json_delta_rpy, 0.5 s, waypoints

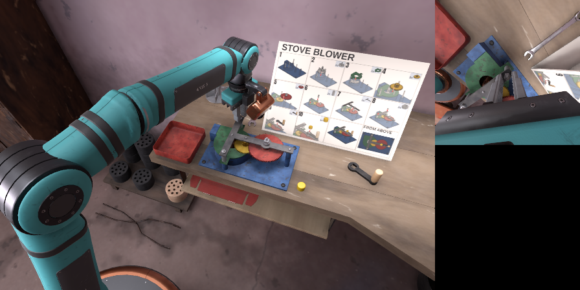R 772 19 907, 0 1 -100, 99 -14 0, 20. Camera 235 -382 1583, 45 44 -77, 63 -78 -7

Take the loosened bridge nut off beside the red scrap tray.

{"arm": {"position": {"x": 0.4, "y": 0.7, "z": -0.5}, "rotation": {"roll": -0.1, "pitch": 0.4, "yaw": -33.3}, "grip": 0.00}}
